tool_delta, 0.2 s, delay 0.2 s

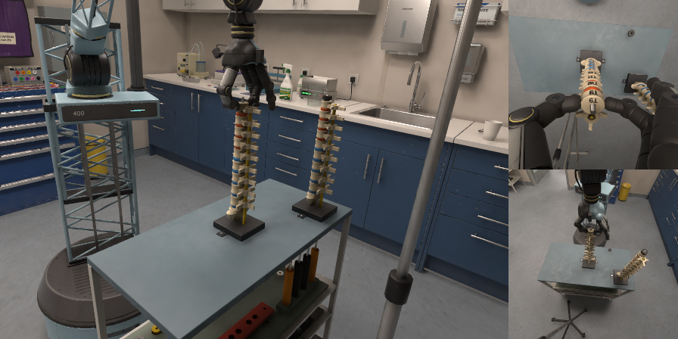R -21 183 930, 4 100 1, 63 -3 77, 32, tips 0 -29 158, 30 95 176, 0 26 160, -30 94 176. Camera 557, 2 36 93, 100 -6 0

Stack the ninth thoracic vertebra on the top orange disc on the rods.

R500500504500500500485t500504499i500500500m500495498r500500500
